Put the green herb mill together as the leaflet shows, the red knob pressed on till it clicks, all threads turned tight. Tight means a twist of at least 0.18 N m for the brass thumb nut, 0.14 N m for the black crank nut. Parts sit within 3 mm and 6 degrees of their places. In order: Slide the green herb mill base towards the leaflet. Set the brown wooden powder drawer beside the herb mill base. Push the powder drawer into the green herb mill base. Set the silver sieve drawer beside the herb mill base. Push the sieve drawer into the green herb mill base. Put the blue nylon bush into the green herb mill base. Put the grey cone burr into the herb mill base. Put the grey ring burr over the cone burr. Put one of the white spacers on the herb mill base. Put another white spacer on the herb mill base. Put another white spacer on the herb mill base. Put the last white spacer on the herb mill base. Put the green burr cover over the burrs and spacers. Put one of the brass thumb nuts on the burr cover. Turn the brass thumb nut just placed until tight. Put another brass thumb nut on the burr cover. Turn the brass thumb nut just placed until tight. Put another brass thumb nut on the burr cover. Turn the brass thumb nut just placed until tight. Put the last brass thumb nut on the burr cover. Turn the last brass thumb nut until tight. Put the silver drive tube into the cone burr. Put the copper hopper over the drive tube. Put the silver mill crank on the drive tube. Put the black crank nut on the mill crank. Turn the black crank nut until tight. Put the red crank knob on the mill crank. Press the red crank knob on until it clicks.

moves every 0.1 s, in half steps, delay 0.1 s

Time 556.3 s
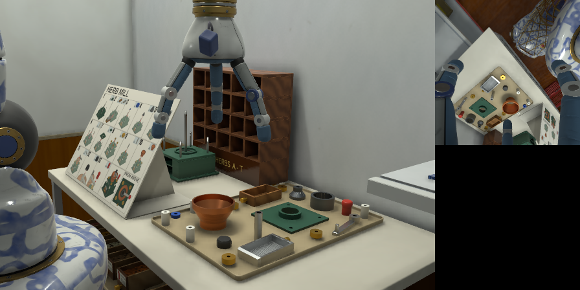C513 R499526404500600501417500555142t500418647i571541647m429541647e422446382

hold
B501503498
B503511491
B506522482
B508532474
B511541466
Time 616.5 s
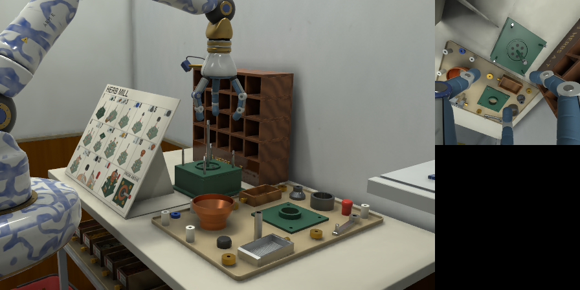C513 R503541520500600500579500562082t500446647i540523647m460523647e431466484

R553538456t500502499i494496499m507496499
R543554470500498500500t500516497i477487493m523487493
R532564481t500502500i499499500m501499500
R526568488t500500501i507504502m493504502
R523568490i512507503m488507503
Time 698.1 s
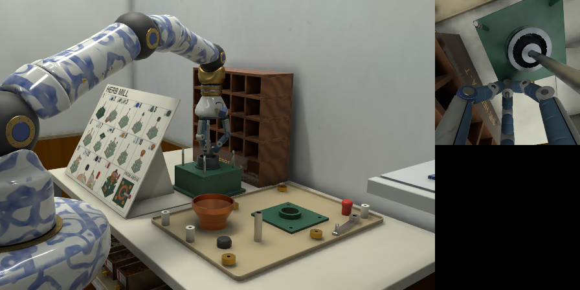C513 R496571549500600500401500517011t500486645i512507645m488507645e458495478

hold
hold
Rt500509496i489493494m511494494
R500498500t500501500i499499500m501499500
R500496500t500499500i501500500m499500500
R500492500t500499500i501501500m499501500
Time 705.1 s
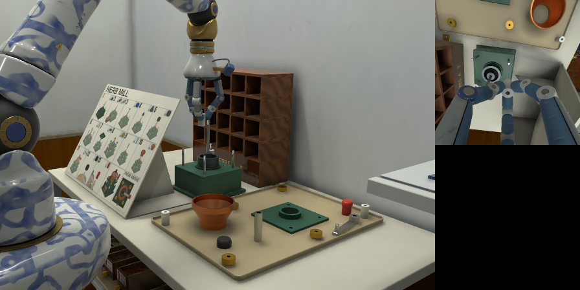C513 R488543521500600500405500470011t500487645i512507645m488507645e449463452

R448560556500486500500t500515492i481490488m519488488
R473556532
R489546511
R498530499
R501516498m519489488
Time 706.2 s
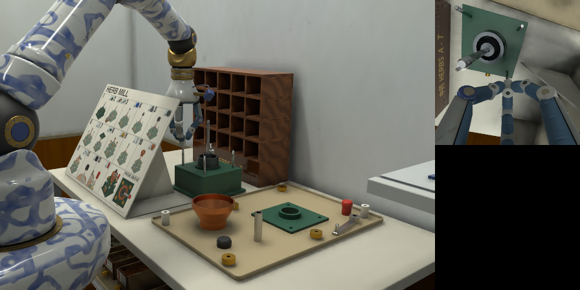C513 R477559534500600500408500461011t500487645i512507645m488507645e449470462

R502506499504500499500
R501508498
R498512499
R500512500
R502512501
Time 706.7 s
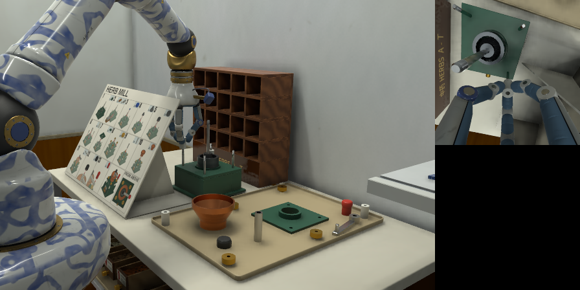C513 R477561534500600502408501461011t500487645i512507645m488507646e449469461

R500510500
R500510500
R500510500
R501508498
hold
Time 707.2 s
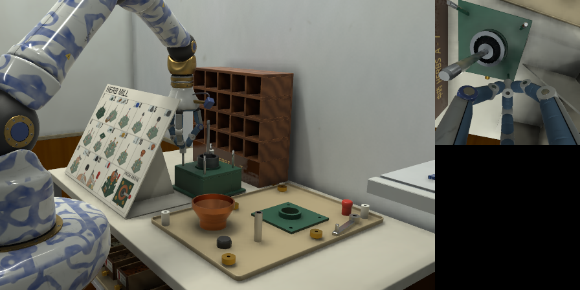C513 R477564534500600502408501461011t500487645i512507645m488507646e449470462

hold
hold
R500518500
R500536500t500514492i482490489m518489488
R499540502
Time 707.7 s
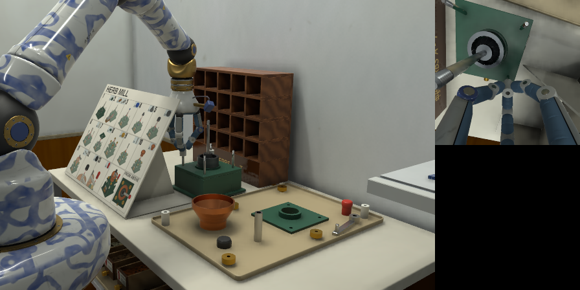C513 R477567533500600502408501461011t500487645i512507645m488507646e450470463

R499532502e497510512
R498520499
Rt500515492i481489488m519489487
hold
hold
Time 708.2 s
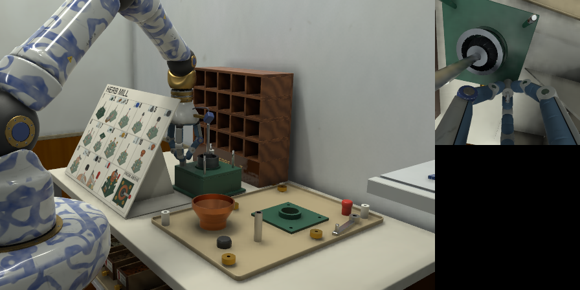C513 R477573534500600502408501461011t500487645i512507645m488507645e450473465

R500498500t500508496i490495494m510494494
R500496500t500500499i499500500m500500501
Rt500499500i500501500m499500500
R500492500t500499500i501501500m499500500
R500468500t500499500i501501499m499501499
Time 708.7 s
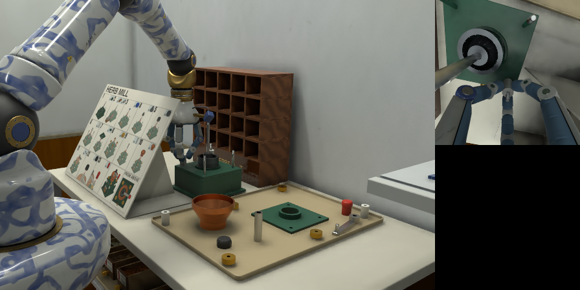C513 R477572534500600502408501461015t500485646i514508646m486508646e450473465

R500436500t500498500i502501500m498501500
R504404501t500497500i502501500m498501500
R514386502500502500500m498501500
R535386493500516500500t500497500m498501500
R556402476499532502500i502501501
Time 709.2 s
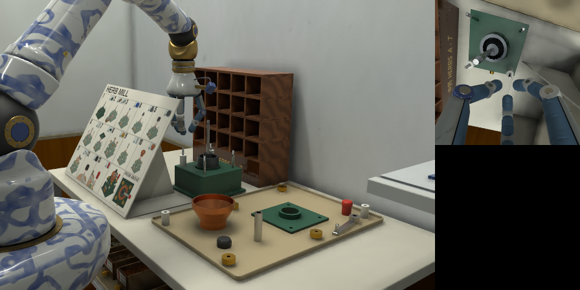C513 R479551534501600503407502463021t500482646i516509646m484509646e448468460

R564438438499536502500t500498501m498501501
R561476403498532501500
R555498380498530499500
R552508377498530499500
R539518376498532501500
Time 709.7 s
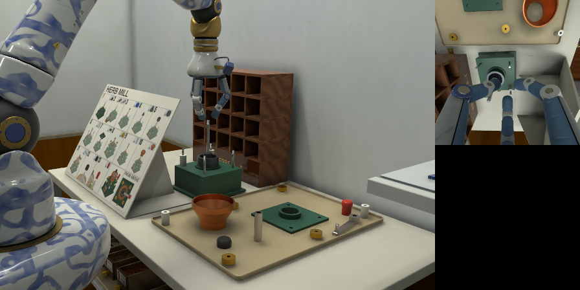C513 R494541513501600502400501491025t500479647i518510647m482510647e448460449

R520530379498534501500
R488550391498534501500
R456566408498536499500
R430578428498534499500
R419580441498530501500
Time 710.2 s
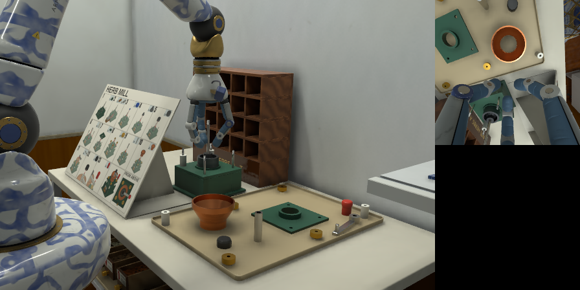C513 R493553485501600501403500522025t500479647i518510647m482510647e442452434

R420576452498526501500
R430566460500524500500
R446550469500518500500
R464532478499512502500
R478520488498506501500
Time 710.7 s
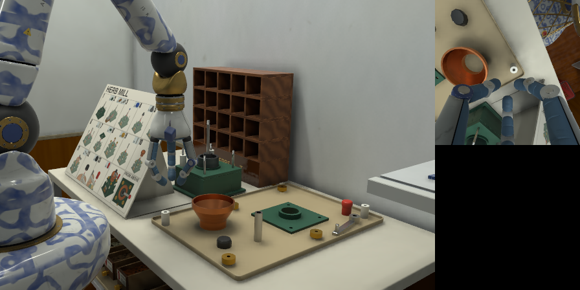C513 R475570474501600501409500542025t500479647i518510647m482510647e436450431

R487512494
R494504498500502500500
hold
hold
R501522498
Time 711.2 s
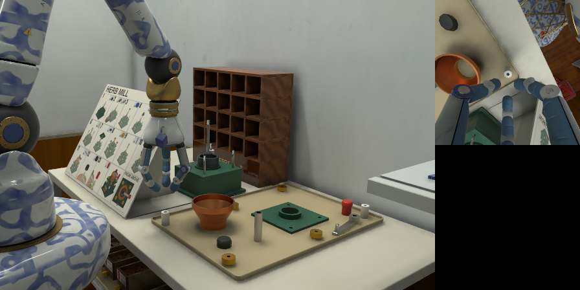C513 R473572473500600500411500545025t500479647i518510647m482510647e436450431

R499546498
R498558499e528518541
R498558499e528520541
R498550499e526520534
R501540498e522518525
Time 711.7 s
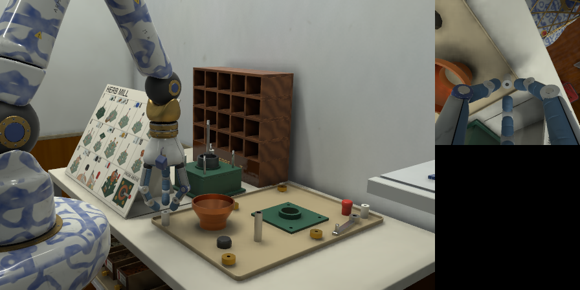C513 R473584473500600500411500545025t500479647i518510647m482510647e441453438

R500522500
hold
hold
hold
Rt500506500i496498500m505497500
hold
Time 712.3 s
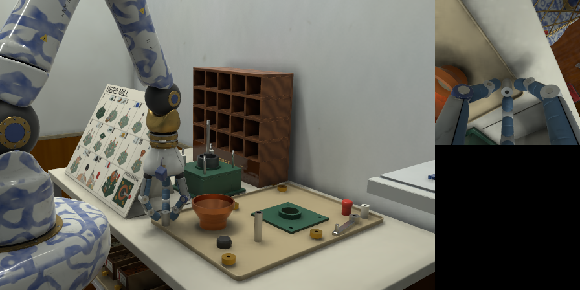C513 R473588473500600500411500545025t500479647i518510647m482510647e444456441

Ri496497500
Rt500509496i489494495m511493494
R504484501500498500500t500515492i482490489m518490489
R507460504t500512494i484491491m515491491
R524440519500492500500t500510495i487493493m513492493
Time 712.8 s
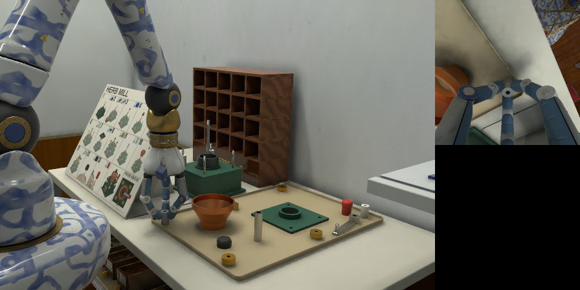C513 R473587473500600500410500545012t500486646i513507646m488507646e444455441

R551434543499482502500t500510495i486492492m513492492
R573432561499474502500
R579432567500474500500
R581432569500474500500
R582434574500470500500
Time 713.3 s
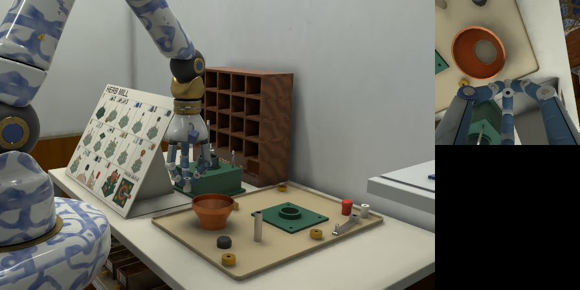C513 R486570484500600500405500530012t500486646i513507646m488507646e444454438

R561442583500466500500t500511494i485492491m514491491
R526450598501466498500
R490460599501468498500
R466474590502474499500t500513494i483492490m515490491e494518540
R466492563502482501500t500514493i482491489m516490490e491512533
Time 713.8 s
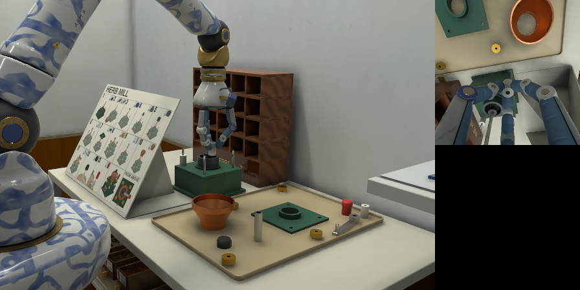C513 R497556506500600499400500502012t500486646i513507646m488507645e452461447

R479516532e498510522
R495526509500498500500t500513493e504508509
R500522500i483491490
R500510500t500512494m515490491
hold
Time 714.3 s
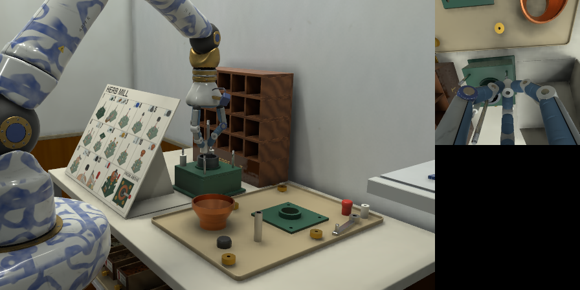C513 R492558515500600500400500493012t500486646i513507646m488507646e451464452

Ri484492491
Rm515491491
Rm514491491
R502502501i485492491
R504504501
R504506501
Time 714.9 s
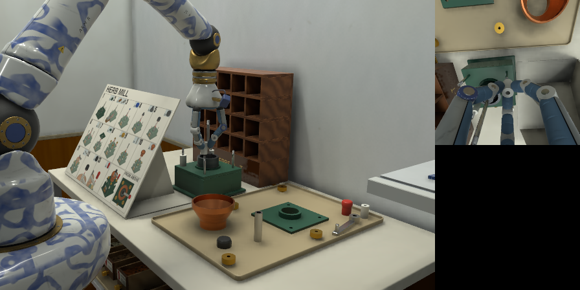C513 R492559515500600500400500493012t500486646i513507646m488507646e451464452

R502508501
R500512500
R500512500
R500512500
R501512498
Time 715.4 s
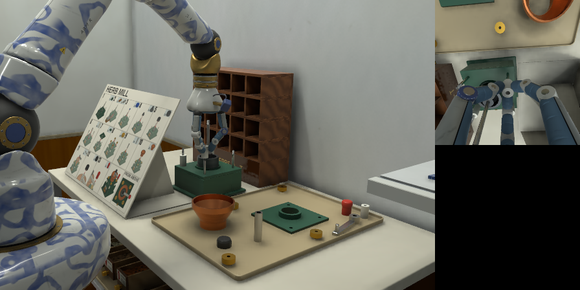C513 R493562515500600500400500493012t500486646i513507646m488507646e452465453

R501512498
R500508500
R500504500
hold
R500500500
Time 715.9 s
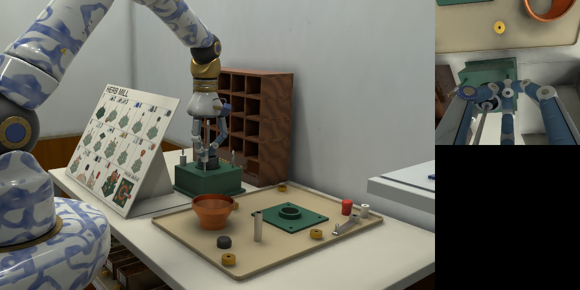C513 R493564515500600500400500493012t500486646i513507646m488507646e453466454

Ri484491491
R500508500
R500526500
R500538500
R500538500
R498528499
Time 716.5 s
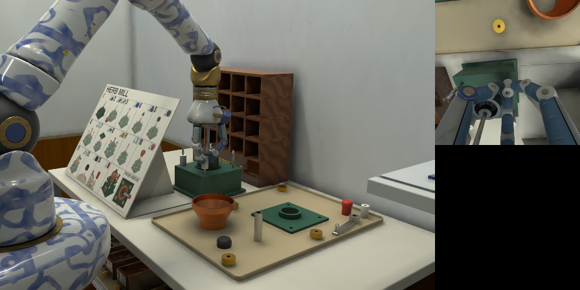C513 R493570515500600500400500494012t500486646i513507646m488507646e454467455

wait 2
R500500500
hold
Rt500507497i491495495m508495496
R500498500t500501500i499500500m501499500
R500496500t500499500i501500500m499500500
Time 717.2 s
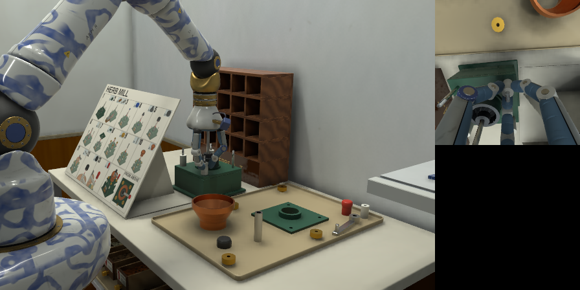C513 R493572515500600500400500494012t500486646i513507646m488507646e455468456

Rt500499500i501501500m499501500
R502484499t500498499i501501499m499501499
R505456497t500498499i502501499m498501499
R527444491503506497500t500497500i503501500m497501500
R568460479504520493500t500498500i502501500m498501500
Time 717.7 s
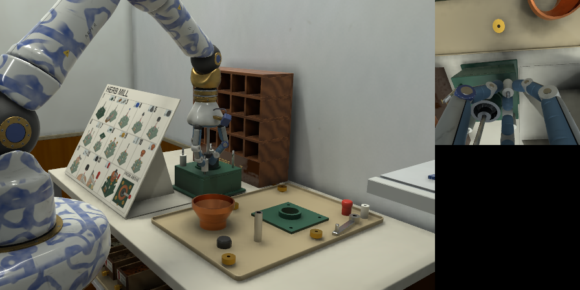C513 R493568515500600500400500493018t500483646i515509646m485509646e454467455

R604486466505532491500
R621500460507538489500t500499500
R625508459507538488500t500498501i501501501m499501501
R625510459509536488500
R627512459509536488500
